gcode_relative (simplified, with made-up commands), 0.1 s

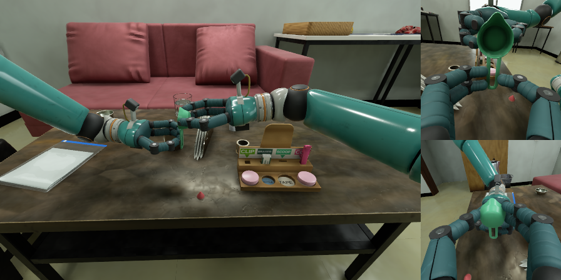R 518 158 172, -20 97 -15, 98 20 -3, 34, tips 0 -24 146, 12 25 147, -12 29 147. L 518 177 114, 11 -99 -6, -99 -11 4, 13, tips 0 18 131, 12 -12 132, -12 -12 131. Base. Head 14 32. Camera 172 21 340, 83 20 -52, 24 -97 0

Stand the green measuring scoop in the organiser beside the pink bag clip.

T1 G91 G1 X0.0 Y0.0 Z0.0 A0.0 B0.0 C0.0 S18.3
T1 M100 (thumb) 0.0 1.2 -0.9
T1 M100 (index) 0.0 -1.5 -1.5
T1 M100 (middle) 0.0 -1.0 0.0
T2 G91 G1 X0.0 Y0.0 Z0.0 A0.0 B0.0 C0.0 S0.0
